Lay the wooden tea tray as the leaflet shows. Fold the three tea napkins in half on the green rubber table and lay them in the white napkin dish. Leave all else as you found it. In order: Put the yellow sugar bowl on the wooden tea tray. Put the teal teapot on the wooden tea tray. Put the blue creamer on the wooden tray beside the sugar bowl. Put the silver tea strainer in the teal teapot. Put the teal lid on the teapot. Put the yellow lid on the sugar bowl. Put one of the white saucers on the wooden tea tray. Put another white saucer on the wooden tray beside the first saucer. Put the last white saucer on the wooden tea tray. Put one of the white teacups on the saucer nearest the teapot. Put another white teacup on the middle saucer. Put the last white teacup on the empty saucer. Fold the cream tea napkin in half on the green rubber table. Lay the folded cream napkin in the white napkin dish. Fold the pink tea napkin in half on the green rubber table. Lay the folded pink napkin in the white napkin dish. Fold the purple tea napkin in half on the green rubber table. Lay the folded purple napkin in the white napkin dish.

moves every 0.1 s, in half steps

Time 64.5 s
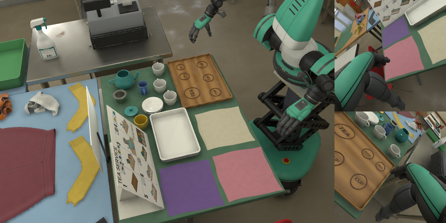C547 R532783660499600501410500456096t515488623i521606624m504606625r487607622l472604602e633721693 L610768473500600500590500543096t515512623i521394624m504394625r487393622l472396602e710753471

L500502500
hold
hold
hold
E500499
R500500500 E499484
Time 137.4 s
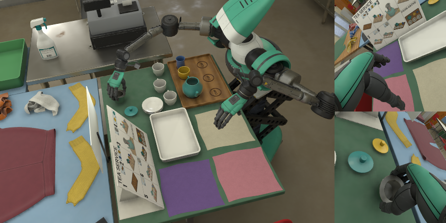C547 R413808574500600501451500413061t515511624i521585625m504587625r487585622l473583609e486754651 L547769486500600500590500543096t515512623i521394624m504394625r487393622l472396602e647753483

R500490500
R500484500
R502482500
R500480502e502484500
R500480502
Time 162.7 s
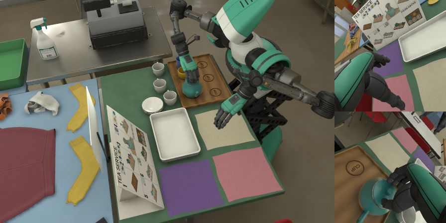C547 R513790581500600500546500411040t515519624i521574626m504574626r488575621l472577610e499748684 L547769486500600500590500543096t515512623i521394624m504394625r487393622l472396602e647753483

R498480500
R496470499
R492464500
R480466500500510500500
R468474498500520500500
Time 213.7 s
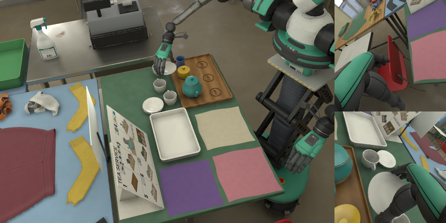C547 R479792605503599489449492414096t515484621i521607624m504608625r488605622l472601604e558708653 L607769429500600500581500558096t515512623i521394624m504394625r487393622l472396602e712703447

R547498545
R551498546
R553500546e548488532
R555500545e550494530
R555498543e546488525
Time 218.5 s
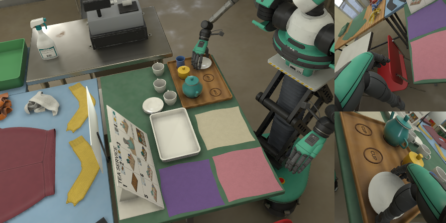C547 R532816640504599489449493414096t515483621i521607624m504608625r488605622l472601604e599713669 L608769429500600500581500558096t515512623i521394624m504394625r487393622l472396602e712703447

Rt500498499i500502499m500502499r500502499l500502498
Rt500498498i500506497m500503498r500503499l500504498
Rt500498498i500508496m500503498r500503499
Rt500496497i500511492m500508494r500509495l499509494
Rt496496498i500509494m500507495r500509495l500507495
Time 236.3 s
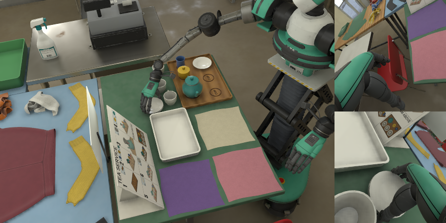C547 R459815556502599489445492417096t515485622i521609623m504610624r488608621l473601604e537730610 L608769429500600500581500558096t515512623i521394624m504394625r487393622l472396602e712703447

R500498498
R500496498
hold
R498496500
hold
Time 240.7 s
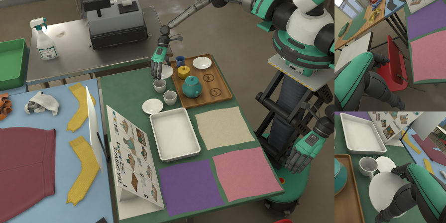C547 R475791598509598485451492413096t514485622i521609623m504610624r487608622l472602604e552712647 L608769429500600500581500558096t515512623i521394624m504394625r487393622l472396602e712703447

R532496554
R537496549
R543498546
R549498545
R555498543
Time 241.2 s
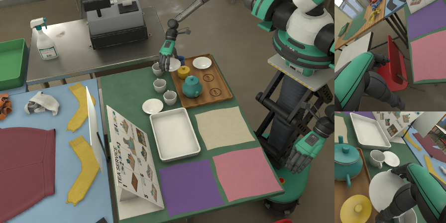C547 R487791612509598485451492413096t514485622i521609623m504610624r487608622l472602604e561705655 L608769429500600500581500558096t515512623i521394624m504394625r487393622l472396602e712703447

R554496541
R550498540
R549498538
R552498533e544488523
R555498529e553494525
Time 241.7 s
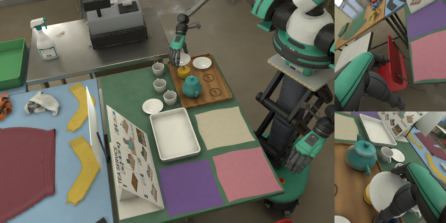C547 R501791622509598485451492413096t514485622i521609623m504610624r487608622l472602604e572699662 L607769429500600500581500558096t515512623i521394624m504394625r487393622l472396602e712703447

R557498518e552500523
R557500508e554502521
R560502495e555502519
R563502490e552498515
R565502488
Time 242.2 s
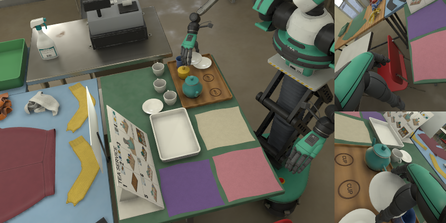C547 R518791622509598485451492413096t514485622i521609623m504610624r487608622l472602604e587699668 L608769429500600500581500558096t515512623i521394624m504394625r487393622l472396602e712703447

R564502486
R560508483t500511503i499500499m500495501r501496501
R553514478
R549522473
R544528468
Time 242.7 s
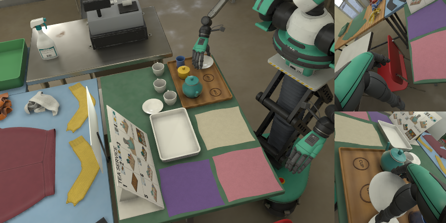C547 R532795617509598485451492413096t515485622i521609623m503610624r488607622l472602604e596696669 L608769429500600500581500558096t515512623i521394624m504394625r487393622l472396602e712703447

R538536469
R531542473
R520544481
R510542490
R503538497
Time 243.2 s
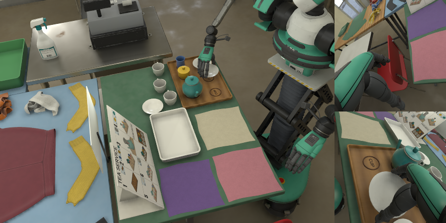C547 R539807610510598485451492413096t515485622i521609623m503610624r488607622l473602604e593701669 L608769429500600500581500558096t515512623i521394624m504394625r487393622l472396602e712703447

R502532500
R502524500
R500514500
R500506500
Rt498510503i500500499
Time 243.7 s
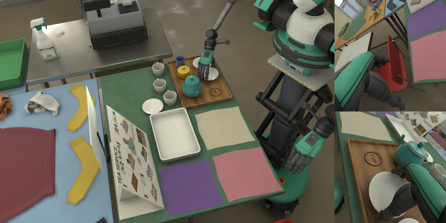C547 R539812610510598485451492413096t515485622i521609623m503610624r488607622l472602604e591705669 L608769429500600500581500558096t515512623i521394624m504394625r487393622l472396602e712703447

hold
hold
R500500498
R500504498
R500506498
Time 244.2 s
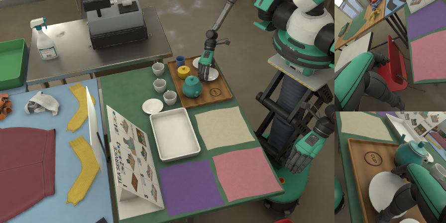C547 R539813610510598485451492413096t514484621i521608623m503610624r488607622l472602604e591705669 L608769429500600500581500558096t515512623i521394624m504394625r487393622l472396602e712703447

R501506496
R501506496
R500506498
R500506500
R500506500
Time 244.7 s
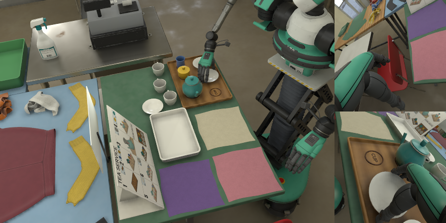C547 R539815609510598485451492413096t514484621i521608623m503610624r488607622l472602604e590707668 L608769429500600500581500558096t515512623i521394624m504394625r487393622l472396602e712703447

R500508500
R500508500
R500506500t500512503m501495501r500497501
R500498500
hold
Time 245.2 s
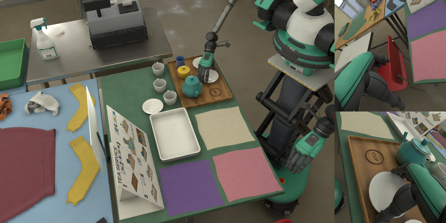C547 R539816609509598485451491413096t514485622i521609623m504610624r487607622l472602604e590708668 L608769429500600500581500558096t515512623i521394624m504394625r487393622l472396602e712703447

R500500500
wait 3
Rt499509503
Rt500504501m500498500r500498500l500501500
Rt500501500m500501500r500501500
Rt500500499i500502499m500501499r500502499
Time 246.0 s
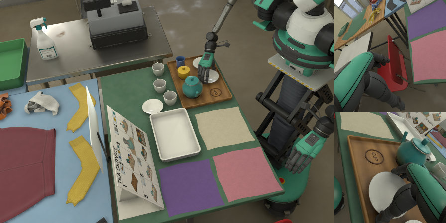C547 R539816609510598485451492413096t515484621i521608623m503610624r487607621l472602603e590708668 L608769429500600500581500558096t515512623i521394624m504394625r487393622l472396602e712703447

Rt500499499i500503499m500502499r500502499l500501499
Rt500498498i500504498m500503498r500503498l500502499
Rt500496498i500506497m500504498r500504498l500503498
Rt498493496i500513493m500506496r500509495l500510493
Rt499495497i500509494l500508494
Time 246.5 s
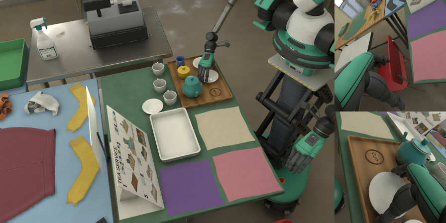C547 R539816609510598485451491413096t515481619i521610623m503614622r487612619l472605602e590708668 L608769429500600500581500558096t515512623i521394624m504394625r487393622l472396602e712703447

Rt500497498i500507495r500505496
Ri500502498
Ri500502498m501500500l499504497
Rt501500500i500503497
Ri500505497
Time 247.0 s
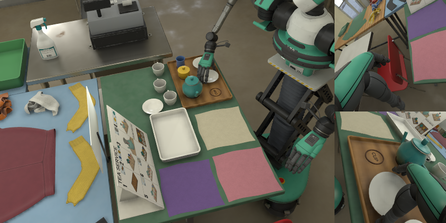C547 R539816609510598485451492413096t515477617i521614620m504618619r487618615l472613596e590708668 L608769429500600500581500558096t515512623i521394624m504394625r487393622l472396602e712703447

hold
hold
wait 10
R500488500t500499500i501504497l500501499
R500474500i501504497
R498458500i500504497
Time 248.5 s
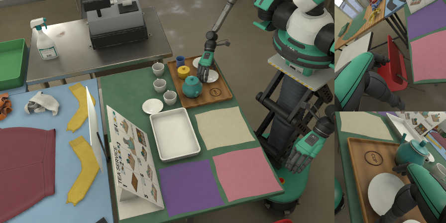C547 R539813609510598485451492413096t515477617i521616620m504618619r487618615l472614595e591706669 L608769429500600500581500558096t515512623i521394624m504394625r487393622l472396602e712703447

R492446502i500504496m500500499
R481434506
R466428512500500500500i500502497
R449436511503502503500i500499500
R438450506508506507500
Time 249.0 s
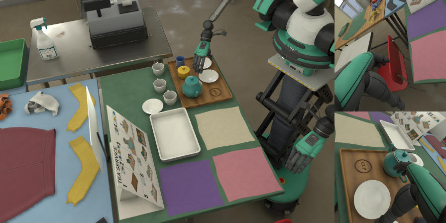C547 R532796612508599486450492414096t515476617i521619616m504618618r487618615l472614595e594697669 L608769429500600500581500558096t515512623i521394624m504394625r487393622l472396602e712703447

R429462501510508508500
R424470498510508508500
R418478489508506507500
R415484478505504505500
R419492469
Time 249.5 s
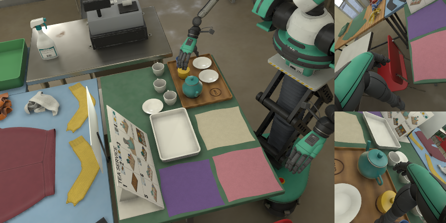C547 R510788610502600494445496416096t515476617i521617617m504618618r487618615l472614595e582694666 L608769429500600500581500558096t515512623i521394624m504394625r487393622l472396602e712703447

R422498462
R421500458
R420502454
R427504448
R437506444
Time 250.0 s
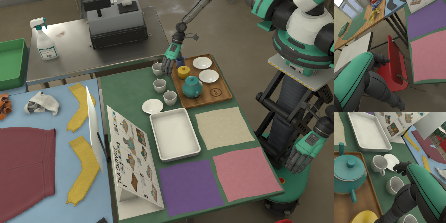C547 R489789598502600494445496416096t515476617i521617617m504618618r487618615l472614595e564703658 L608769429500600500581500558096t515512623i521394624m504394625r487393622l472396602e712703447

R444510441
R449514436
R448514430
R445514426
R445514428
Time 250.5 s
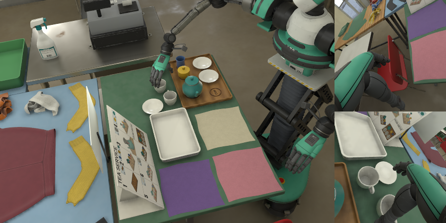C547 R474792580502600494445496417096t515476617i521617617m504618618r487618615l472614595e550713644 L608769429500600500581500558096t515512623i521394624m504394625r487393622l472396602e712703447

R450516433
R455524436
R460532437
R464546440
R471558445
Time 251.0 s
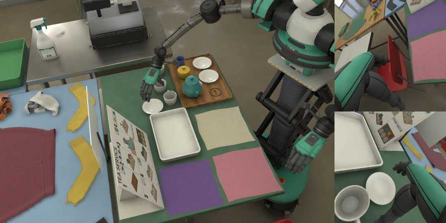C547 R463799564502600494445496417096t515476617i521617617m504618618r487618615l472614595e540723625 L608769429500600500581500558096t515512623i521394624m504394625r487393622l472396602e712703447

R481560461e487536431
R489552478e495528448
R494538491
R500530498
R500516502
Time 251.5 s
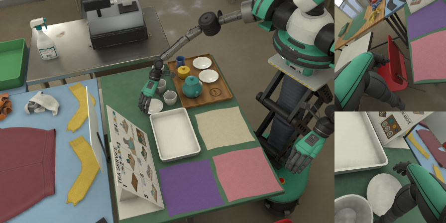C547 R459813556502600494445496417096t515476617i521617617m504618618r487618615l472614595e538731611 L608769429500600500581500558096t515512623i521394624m504394625r487393622l472396602e712703447

hold
hold
R500500500
R500504500
R500506500
R498508500
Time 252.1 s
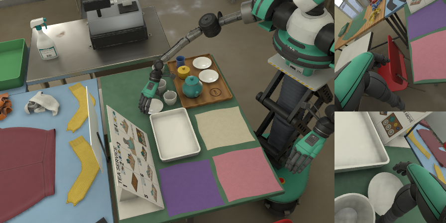C547 R459814556501600494445496417096t515476617i521617617m504618618r487618615l472614595e538732611 L608769429500600500581500558096t515512623i521394624m504394625r487393622l472396602e712703447

R498508500498500500500
R500508498
R500508500
R500508500
R500508500
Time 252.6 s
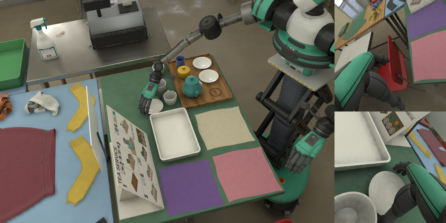C547 R458817556501600493445495417096t515476617i521617617m504618618r487618615l472614595e539734608 L608769429500600500581500558096t515512623i521394624m504394625r487393622l472396602e712703447

hold
hold
hold
Rt500506503i500493504m500495503r500495504l500495504
Rt500512506i500488507m500490507r500489507l500490507
Rt500512506i500487507m500489507r500488506l500489507
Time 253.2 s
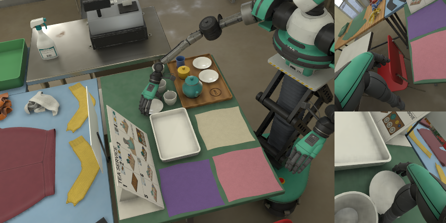C547 R458817556501600493445495417096t515481619i521612621m504614621r487614618l472609599e539734608 L608769429500600500581500558096t515512623i521394624m504394625r487393622l472396602e712703447

Ri500494503m500489504r500494503l500493505
Rt500494496i500498500m500498500r500495501
Rt500506501i500496501r500495501l500499501
Rt500512503i500495502
R500502502t500516505m500498500
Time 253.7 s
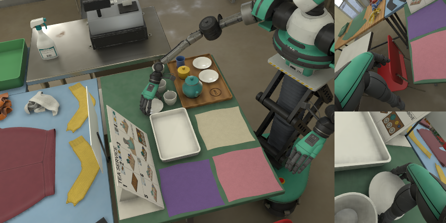C547 R458817555501600493445495417096t515482620i521607624m504608624r487604622l472602603e539734608 L608769429500600500581500558096t515512623i521394624m504394625r487393622l472396602e712703447

Rr500499500
Rt498511503i499494502m500497501r501497501
Rt497509502m500496501
hold
hold
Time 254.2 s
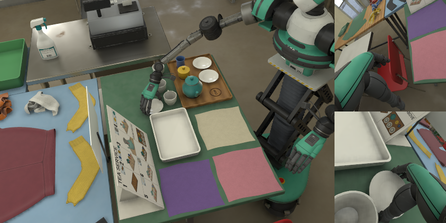C547 R458817556501600493445495417096t516485622i521609623m504609624r488606621l472602604e539734608 L608769429500600500581500558096t515512623i521394624m504394625r487393622l472396602e712703447

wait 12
R498498498
hold
R500498500
R500496500
R500496500t497508502m501495501r500496501
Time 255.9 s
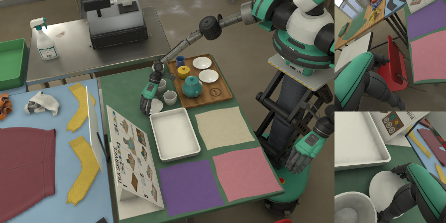C547 R458817556501600493445495417096t516485622i521609623m504609624r487606621l472602604e539734608 L607769429500600500581500558096t515512623i521394624m504394625r487393622l472396602e712703447

R500494500
hold
R500494500
hold
R500494500
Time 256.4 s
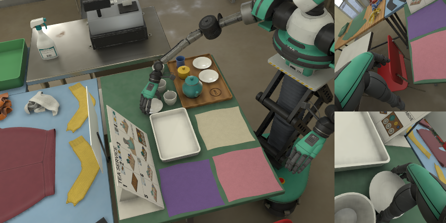C547 R458816556501600493445495417096t514485621i521609623m504609624r487606621l472602604e539734609 L608769429500600500581500558096t515512623i521394624m504394625r487393622l472396602e712703447

R500492500
R500492500
R500492500
R500492500t500508502
hold
